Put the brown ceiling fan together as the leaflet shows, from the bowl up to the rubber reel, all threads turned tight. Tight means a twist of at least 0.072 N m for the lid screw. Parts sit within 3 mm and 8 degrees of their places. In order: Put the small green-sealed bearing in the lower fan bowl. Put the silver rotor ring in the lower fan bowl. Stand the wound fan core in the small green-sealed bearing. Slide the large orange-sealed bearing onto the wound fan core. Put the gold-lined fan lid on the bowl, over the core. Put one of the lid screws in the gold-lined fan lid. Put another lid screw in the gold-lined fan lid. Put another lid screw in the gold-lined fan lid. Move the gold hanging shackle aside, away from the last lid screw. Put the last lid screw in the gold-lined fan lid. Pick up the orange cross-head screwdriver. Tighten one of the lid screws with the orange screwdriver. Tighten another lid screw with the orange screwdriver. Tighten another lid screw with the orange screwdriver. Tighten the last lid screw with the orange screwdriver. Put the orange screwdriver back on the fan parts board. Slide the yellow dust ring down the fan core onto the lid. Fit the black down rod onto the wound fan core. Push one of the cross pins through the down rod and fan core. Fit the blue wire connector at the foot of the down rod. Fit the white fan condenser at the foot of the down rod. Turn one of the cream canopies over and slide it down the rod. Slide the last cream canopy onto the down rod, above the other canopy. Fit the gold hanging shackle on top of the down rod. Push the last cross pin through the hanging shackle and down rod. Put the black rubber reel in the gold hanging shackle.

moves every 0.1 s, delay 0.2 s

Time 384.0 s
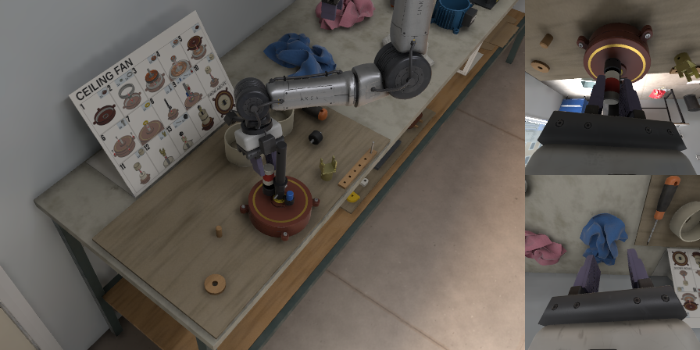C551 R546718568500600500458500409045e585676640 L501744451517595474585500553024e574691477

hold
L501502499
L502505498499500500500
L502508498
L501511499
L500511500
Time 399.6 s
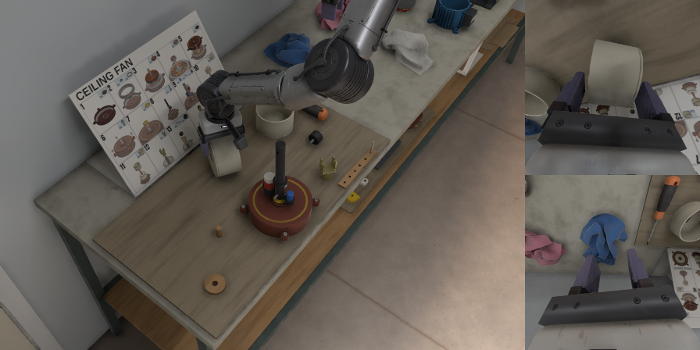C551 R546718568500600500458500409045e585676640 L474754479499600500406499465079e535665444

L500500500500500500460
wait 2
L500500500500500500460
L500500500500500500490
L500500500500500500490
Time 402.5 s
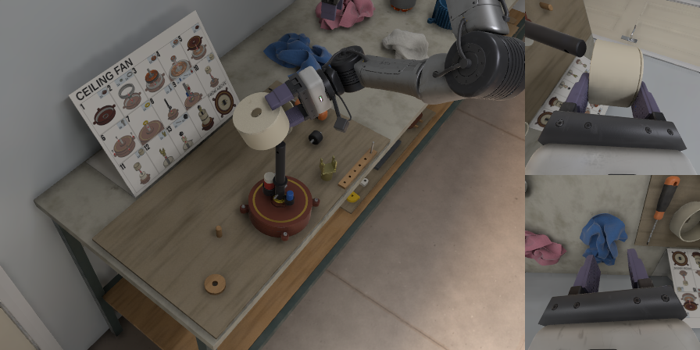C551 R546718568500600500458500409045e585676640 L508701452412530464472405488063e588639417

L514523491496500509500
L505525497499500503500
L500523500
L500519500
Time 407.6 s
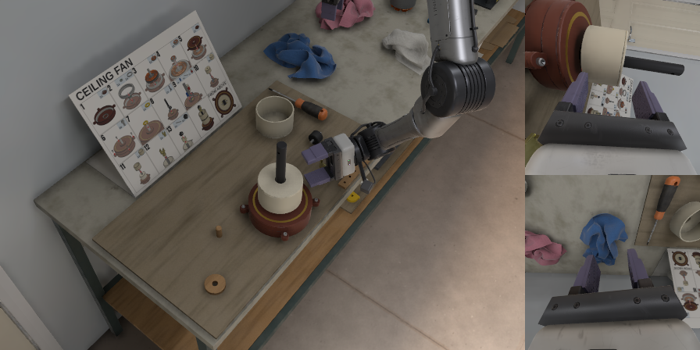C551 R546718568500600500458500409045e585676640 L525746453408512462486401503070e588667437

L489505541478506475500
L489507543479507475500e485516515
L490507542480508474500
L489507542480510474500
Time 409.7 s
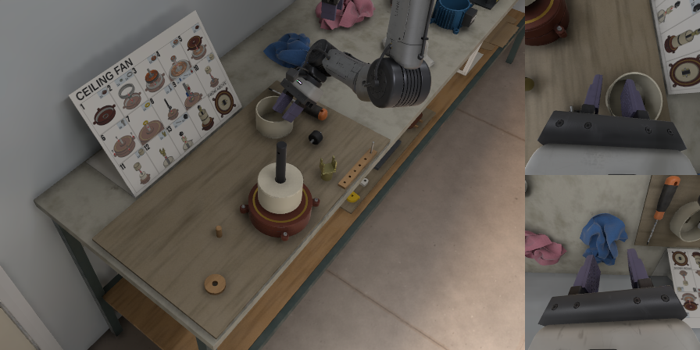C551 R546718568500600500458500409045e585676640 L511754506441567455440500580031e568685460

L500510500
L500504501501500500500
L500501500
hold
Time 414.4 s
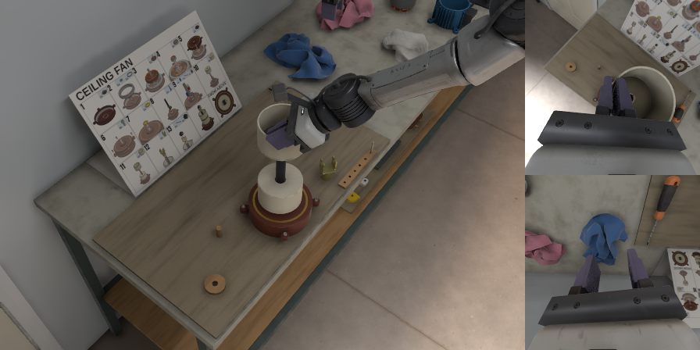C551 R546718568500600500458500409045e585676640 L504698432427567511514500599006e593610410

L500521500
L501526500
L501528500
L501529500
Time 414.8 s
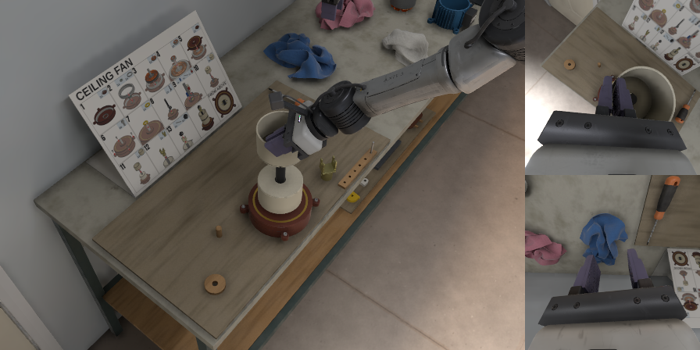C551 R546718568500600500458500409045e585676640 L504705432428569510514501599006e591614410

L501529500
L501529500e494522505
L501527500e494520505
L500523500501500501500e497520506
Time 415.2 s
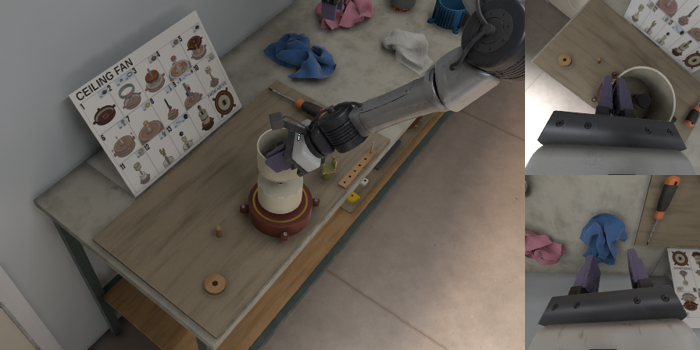C551 R546718568500600500458500409045e585676640 L504716433428569510514501599006e588624411

L500516499
L501509499
hold
L500500500
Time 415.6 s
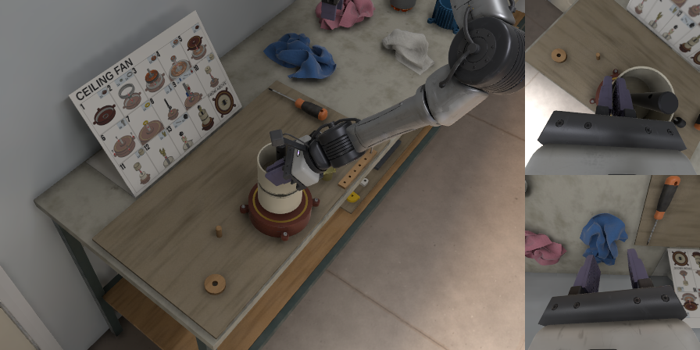C551 R546718568500600500458500409045e585676640 L504728433427568511515500599006e586632414

hold
L500500500
hold
L500500500500500500514
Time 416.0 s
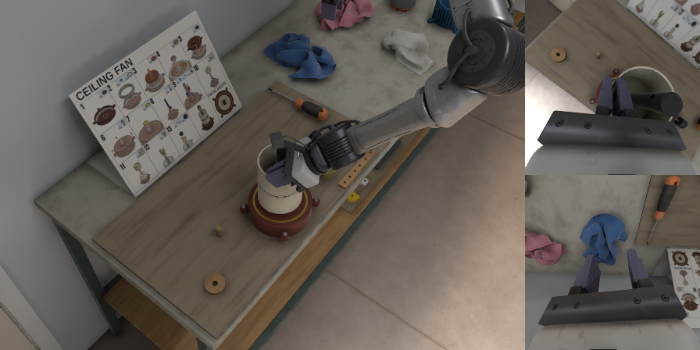C551 R546718568500600500458500409045e585676640 L504729432427568511514500599006e586633414

hold
hold
hold
hold
hold
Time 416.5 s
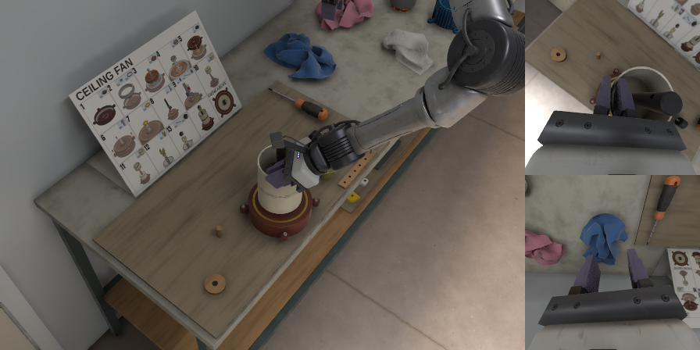C551 R546718568500600500458500409045e585676640 L504729432427568511514500599014e586633414

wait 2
L500490500
L500480500
L500470499
L500465500500500499500
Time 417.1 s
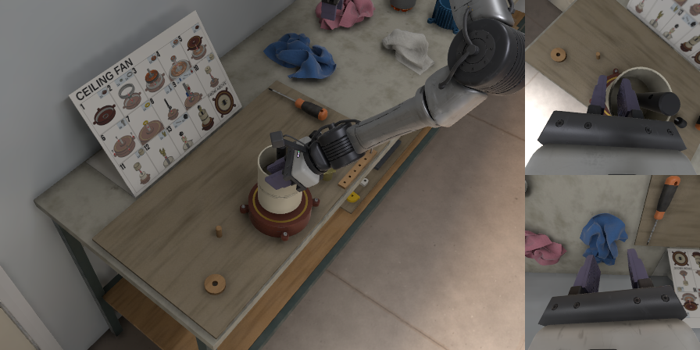C551 R546718568500600500458500409045e585676640 L504727433427568511514500599020e587631413

L502464502501498498500
L505466506504495497500
L513475516510489493500
L520485525515482488533
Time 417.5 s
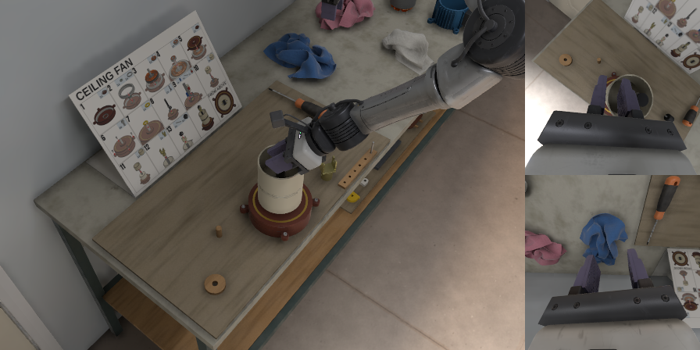C551 R546718568500600500458500409045e585676640 L505712433428569510513499599020e589619410

L524494528518478485500
L524501527518476485500
L522514524516475485500
L519528522515474485500
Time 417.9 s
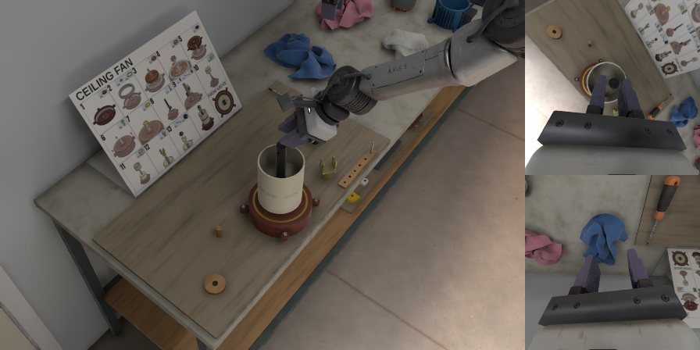C551 R546718568500600500458500409045e585676640 L513705442438578508487479597026e592611410

L517534520514473485500
L518535519512472485500
L518534518511472485500e482526504
L518534519510471486500
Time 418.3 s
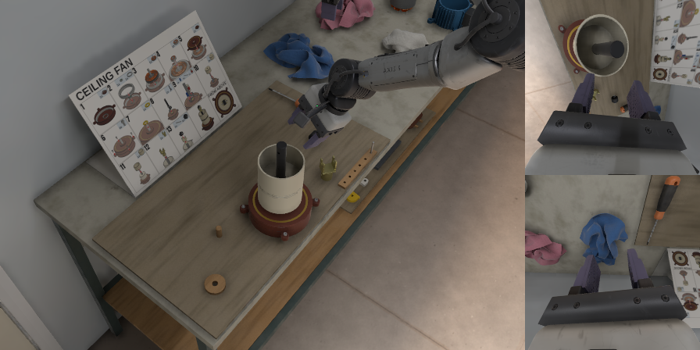C551 R546718568500600500458500409045e585676640 L521715452454589506445466576053e588618410

L517534518507471486500
L518534519506471486500
L517533519505470486500
L518533518504469486500
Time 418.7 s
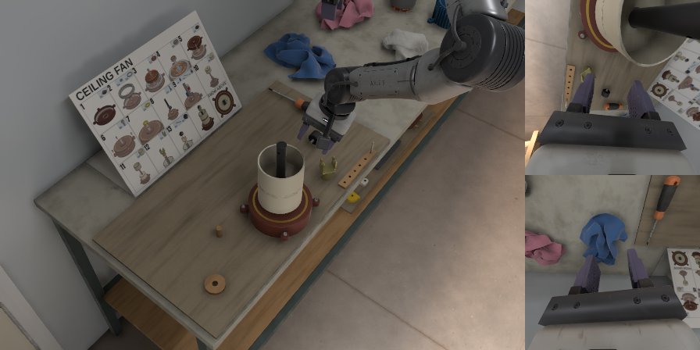C551 R546718568500600500458500409045e585676640 L529730460472596503412473539053e581631412

L517533518502470487500
L516531517500473489500
L511525512500481492500
L506519506500490495500
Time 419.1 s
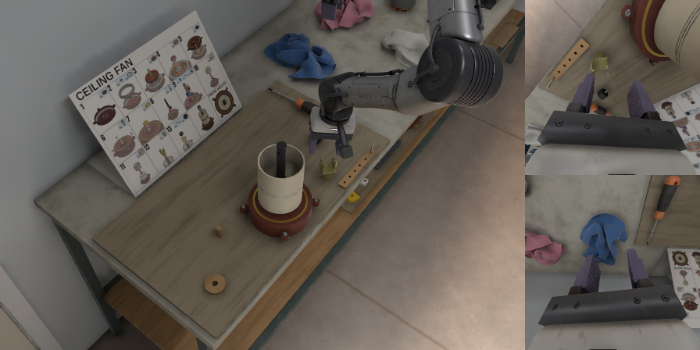C551 R546718568500600500458500409045e585676640 L537745468492600501401492493053e577645418

L502514502500496498500
L501510501
hold
L500501500
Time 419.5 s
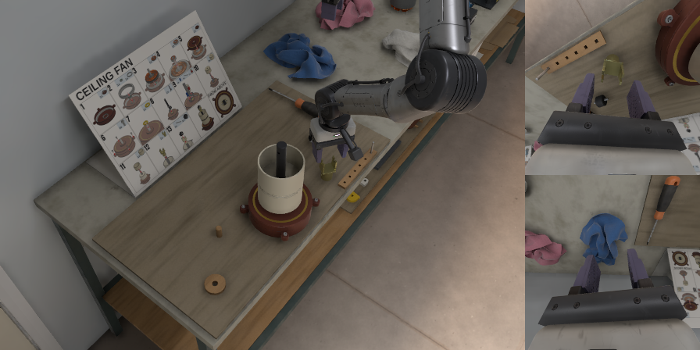C551 R546718568500600500458500409045e585676640 L540754472500600500404500473053e575653423

hold
hold
hold
L499506499500500500495
L499513499
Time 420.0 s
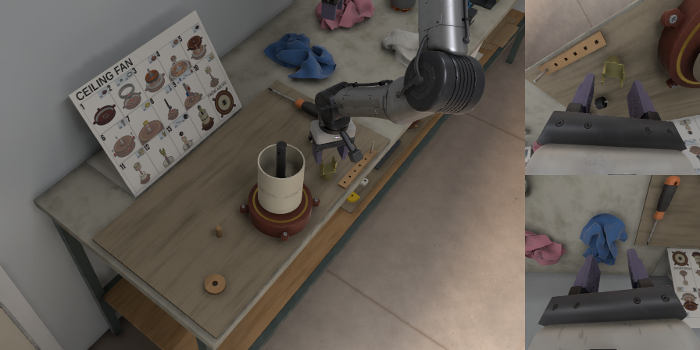C551 R546718568500600500458500409045e585676640 L540756472500600501404500473053e575653424

L500518499499500500500
L500518500e493509507
L500513500
L499506499
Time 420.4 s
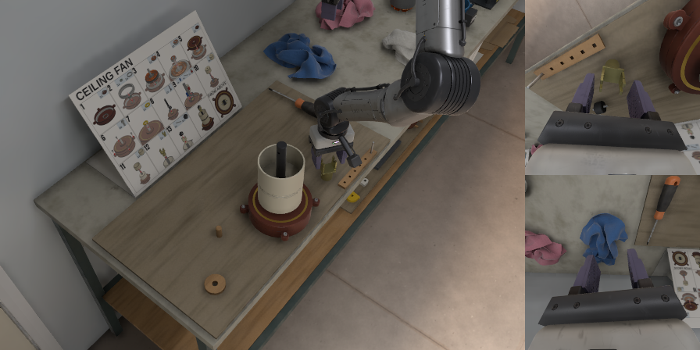C551 R546718568500600500458500409045e585676640 L540760472500600500404500473053e574656425

hold
hold
L500500500500500500460
L500500500500500500460
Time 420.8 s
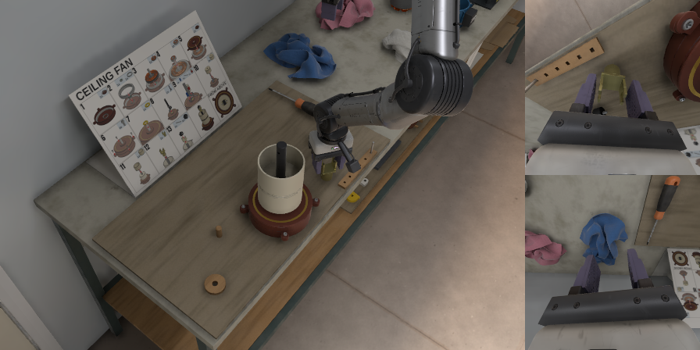C551 R546718568500600500458500409045e585676640 L540764471500600500404500473048e573658427

L500500500500500500460
L500500500500500500460
L500500500500500500464
hold
hold
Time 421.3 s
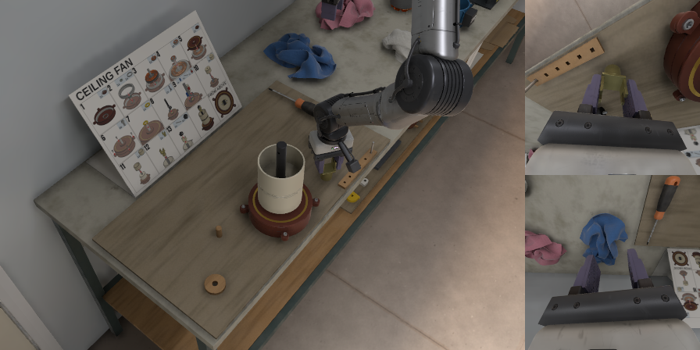C551 R546718568500600500458500409045e585676640 L540764471500600500404500473035e573658427

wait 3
L499490499
L497478498500498500500
L492465493500494500500
L488456489500490500500
L485451486500488500500
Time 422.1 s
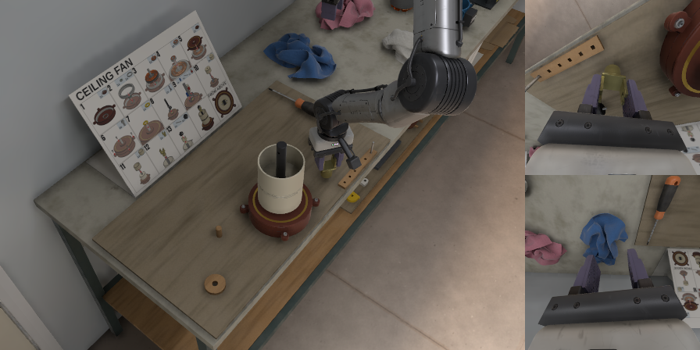C551 R546718568500600500458500409045e585676640 L540760471500600500404500472035e574655425

L484450485500487500500
L483450485500487500500
L483450485500487500500
L483450484500487500500
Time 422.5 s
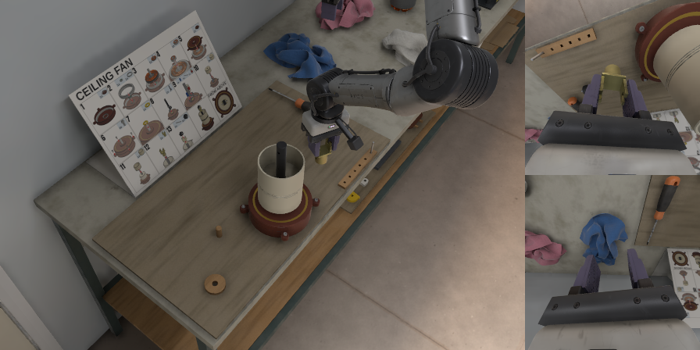C551 R546718568500600500458500409045e585676640 L534739465500600500410500456035e577643417

L483449484500487500500
L482449485500487500500
L482452484500486500500
L479460481500486500500
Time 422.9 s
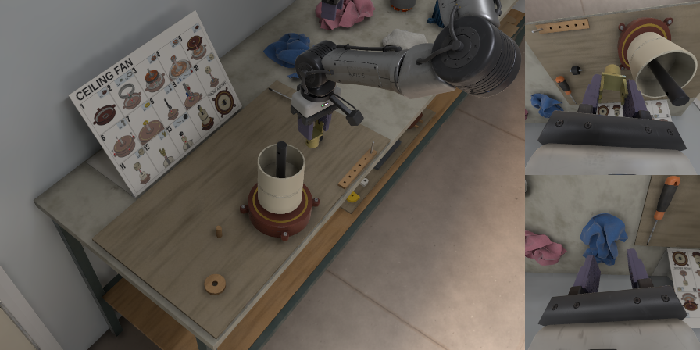C551 R546718568500600500458500409045e585676640 L526716459500600499420500440035e580630412

L475469477500487500500
L472484475501489500500
L474498477500491500500
L484507486500495500500
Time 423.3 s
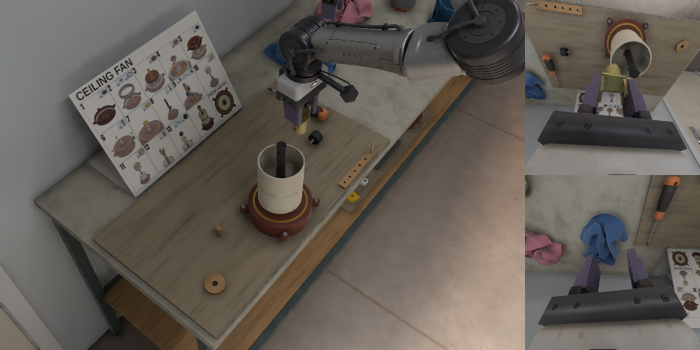C551 R546718568500600500458500409045e585676640 L519700452500600499433500426035e581621410

L494510495
L499509498
L500506500
hold
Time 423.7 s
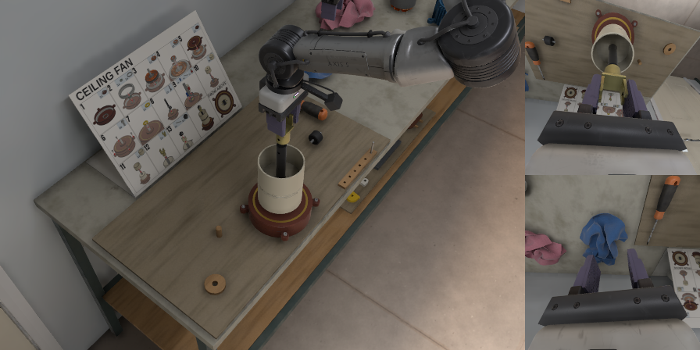C551 R546718568500600500458500409045e585676640 L510700444500600500441501419035e578623410

hold
hold
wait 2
L499502500499499501500
L498506501499499502500
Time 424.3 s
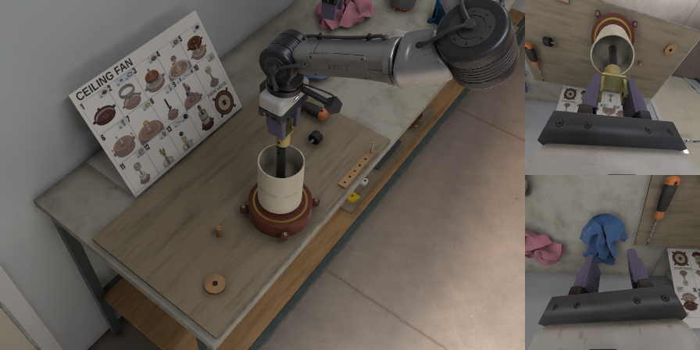C551 R546718568500600500458500409045e585676640 L510702444500600500441500419035e577624410

L499510501e496502500
L500514499
L501516499
L502516500
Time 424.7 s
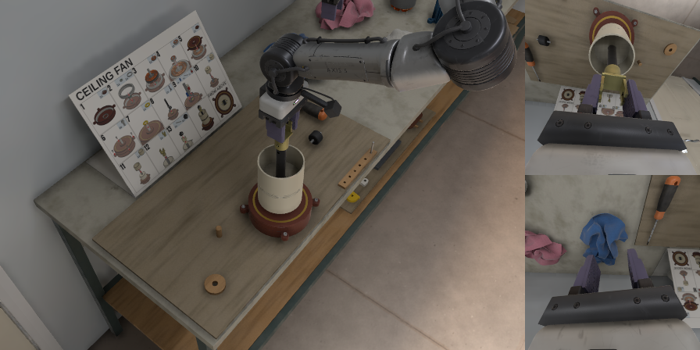C551 R546718568500600500458500409045e585676640 L509705444498600499442498419035e577625410

L501511500500500501500
L500506500
hold
hold
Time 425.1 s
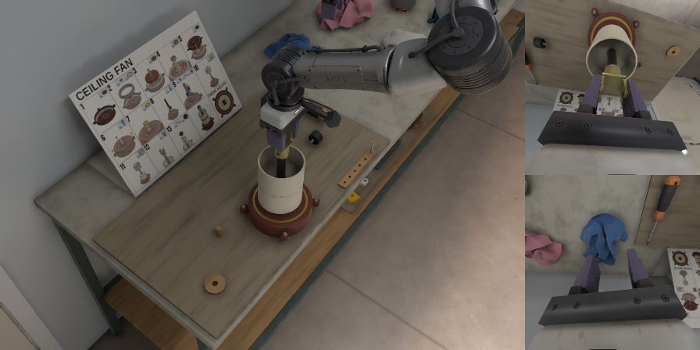C551 R546718568500600500458500409045e585676640 L510711444498600499442498419035e576627411

hold
L500502500500500500510
L500502500500500500509
hold
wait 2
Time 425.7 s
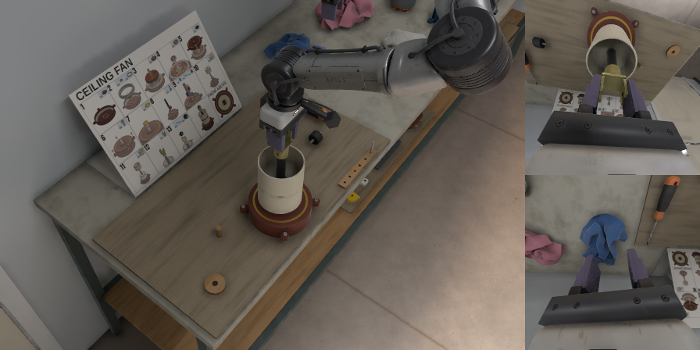C551 R546718568500600500458500409045e585676640 L510711443498600499442498419036e576627411

L500499500
hold
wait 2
L500490500
L502481501
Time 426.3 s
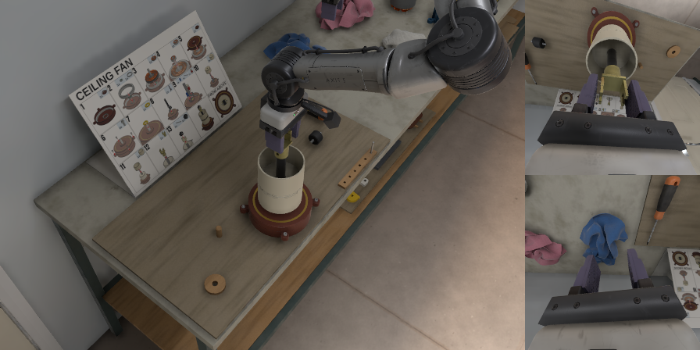C551 R546718568500600500458500409045e585676640 L510711444498600499442498419044e575627411

L509476506501502500500
L517476514502504500500
L526487522502506501500
L533502527502508501479
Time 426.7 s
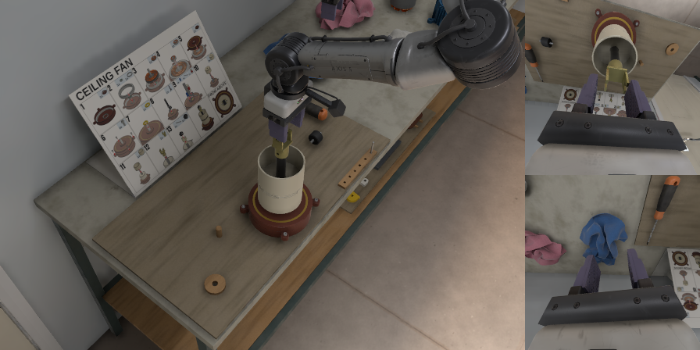C551 R546718568500600500458500409045e585676640 L512703446497600500440499420044e578624410

L535518528503509501500
L534530527503509501500
L532536526503509501500
L532536527503509501500
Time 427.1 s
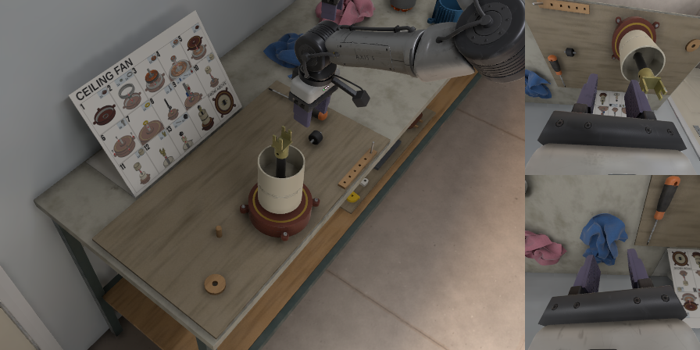C551 R546718568500600500458500409045e585676640 L526706457496600504431500428044e584621410

L533536527503509502500
L533536526503509502500
L533536526503509501500
L532536526503509502500
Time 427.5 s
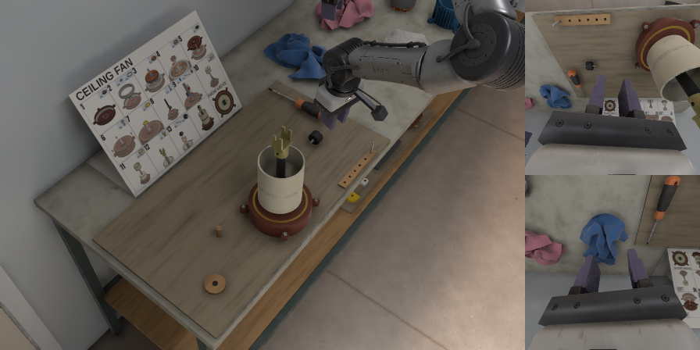C551 R546718568500600500458500409045e585676640 L541722469495599509421501438023e586629412

L532536527502509502500e502526512
L533536527502508502500
L532535526503508502500
L532535525503509502500
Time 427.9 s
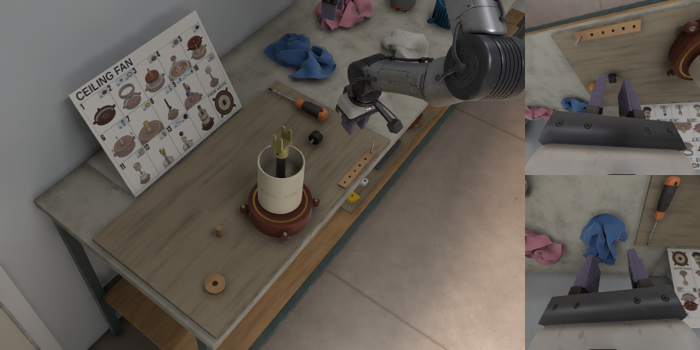C551 R546718568500600500458500409045e585676640 L553736479494599513414501449023e587640417

L527531521502508502500
L521526517501505502500
L512521509501503501500
L504515503
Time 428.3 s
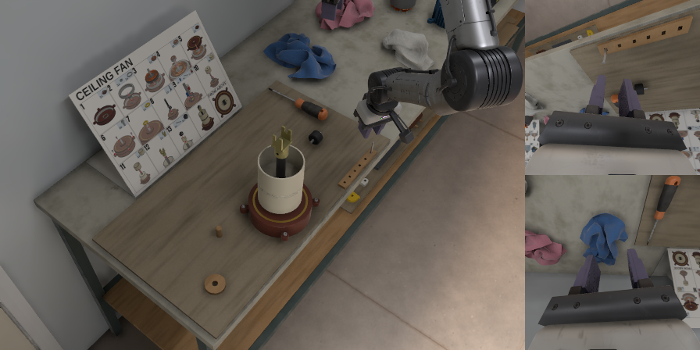C551 R546718568500600500458500409045e585676640 L566752490492598518408500460023e590652424

L500509500
L500504500
hold
hold
